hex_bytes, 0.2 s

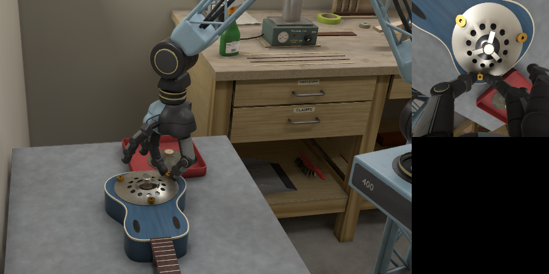R -40 697 1161, -1 100 -1, -81 0 59, 11, tips 0 -19 176, 30 105 170, 0 15 177, -30 103 172. Camera 780, 3 46 89, 100 -7 0

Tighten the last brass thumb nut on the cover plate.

7FB8078037FA801A4BFFF8008207F48007D68198007D67F38007D181C
